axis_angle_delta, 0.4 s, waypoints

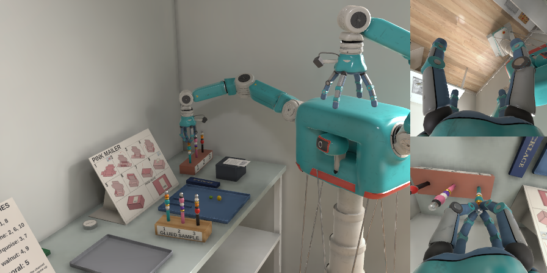R 290 -756 989, -1 0 -100, 100 -10 -1, 9, tips 0 -11 123, 12 0 123, 0 12 122, -11 0 123. L 401 290 1399, 1 0 -100, 25 -97 1, 126, tips 0 73 123, 73 0 123, 0 -73 123, -73 0 123. Base. Camera 1399 1105 1713, -52 -80 -31, -83 55 -4

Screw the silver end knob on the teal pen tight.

right position: 0.0 0.0 0.1; gripper: 1.7; thumb: 0.0 -0.4 0.0; index: 0.5 0.0 0.0; middle: 0.0 0.4 0.0; ring: -0.5 0.0 0.0
left position: 0.0 0.0 0.0
base: 0.0 0.0 0.0
